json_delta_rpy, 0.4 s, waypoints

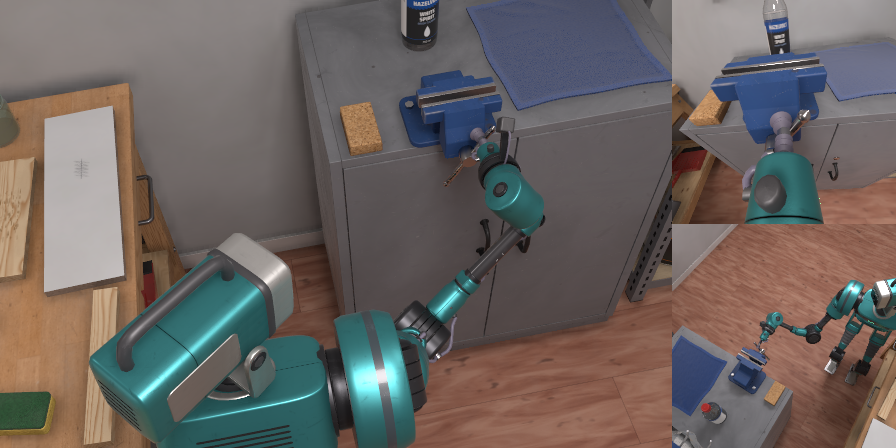R 532 -458 998, 99 1 -17, 3 -99 12, 40. Camera -401 -102 2069, 59 -6 -80, -18 -98 -6

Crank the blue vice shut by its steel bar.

{"arm": {"position": {"x": 0.9, "y": -28.1, "z": -81.4}, "rotation": {"roll": -0.1, "pitch": 0.0, "yaw": -0.3}}}
